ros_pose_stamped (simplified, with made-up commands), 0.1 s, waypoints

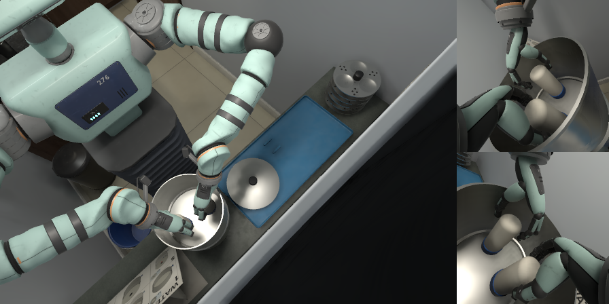R 429 -77 258, 0 0 -100, 92 40 0, 58, tips 13 1 104, 18 72 105, 3 72 105. L 433 18 257, -1 1 -100, -50 86 1, 55, tips 12 -6 104, 18 -74 106, 4 -73 105. Base. Camera 611 15 989, -31 20 -93, 68 73 -7
right_pose: {position: {x: 0.4286, y: -0.0767, z: 0.2583}, orientation: {x: 0.547, y: 0.837, z: -0.003, w: 0.000}}
right_gripper: {position: 0.0580}
right_thumb: {thumb_x: 0.0127, thumb_y: 0.0014, thumb_z: 0.1041}
right_index: {index_x: 0.0175, index_y: 0.0719, index_z: 0.1053}
right_middle: {middle_x: 0.0030, middle_y: 0.0721, middle_z: 0.1051}
left_pose: {position: {x: 0.4332, y: 0.0181, z: 0.2574}, orientation: {x: 0.261, y: -0.965, z: -0.006, w: 0.001}}
left_gripper: {position: 0.0550}
left_thumb: {thumb_x: 0.0124, thumb_y: -0.0059, thumb_z: 0.1044}
left_index: {index_x: 0.0177, index_y: -0.0737, index_z: 0.1056}
left_middle: {middle_x: 0.0040, middle_y: -0.0732, middle_z: 0.1050}
base: {forward: 0.0000, left: 0.0000, turn_left: 0.000}

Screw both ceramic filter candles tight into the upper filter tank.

right_pose: {position: {x: 0.4279, y: -0.0781, z: 0.2574}, orientation: {x: 0.251, y: 0.968, z: -0.002, w: -0.001}}
right_gripper: {position: 0.0538}
right_thumb: {thumb_x: 0.0128, thumb_y: 0.0064, thumb_z: 0.1041}
right_index: {index_x: 0.0175, index_y: 0.0722, index_z: 0.1053}
right_middle: {middle_x: 0.0030, middle_y: 0.0725, middle_z: 0.1051}
left_pose: {position: {x: 0.4345, y: 0.0186, z: 0.2570}, orientation: {x: 0.559, y: -0.829, z: -0.002, w: 0.002}}
left_gripper: {position: 0.0534}
left_thumb: {thumb_x: 0.0128, thumb_y: -0.0068, thumb_z: 0.1044}
left_index: {index_x: 0.0183, index_y: -0.0739, index_z: 0.1056}
left_middle: {middle_x: 0.0030, middle_y: -0.0725, middle_z: 0.1052}
base: {forward: -0.0002, left: 0.0001, turn_left: 0.000}
